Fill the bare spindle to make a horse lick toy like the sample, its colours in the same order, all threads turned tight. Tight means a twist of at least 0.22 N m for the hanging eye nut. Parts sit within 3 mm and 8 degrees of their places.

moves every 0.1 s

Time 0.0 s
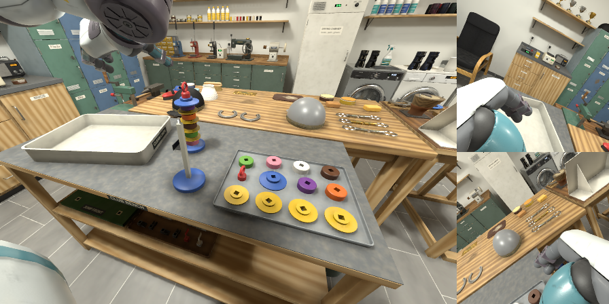C535 R601527303433547557572522566119t521486652i530630654m506630655e637590189 L443514365501551586600500499119t521513652i530370654m506370654e364468299 E535535

hold
E492500
E472502
E442504
E410506
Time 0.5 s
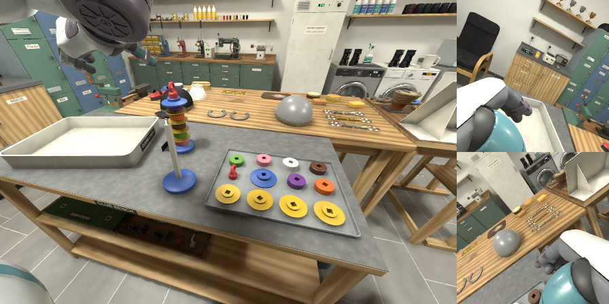C535 R596527310429547553568522570119t521486652i530630654m506630655e639590198 L435514362496551586600500505119t521513652i530370654m506370654e360468291 E531535

E381508
E359509
E346510
E343510
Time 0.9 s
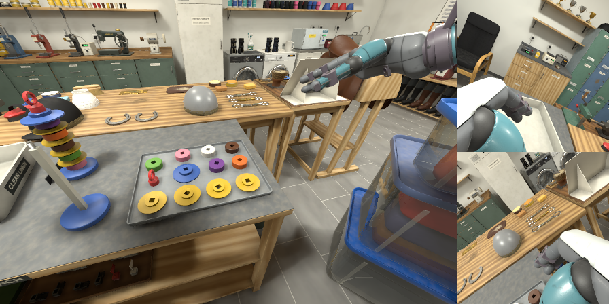C537 R534526352412547505517522596119t521486652i530630654m506630655e632589283 L371513305449551569580500560119t521513652i530370654m506370654e348467205 E498537

E350509
E367508
E392507
E425505
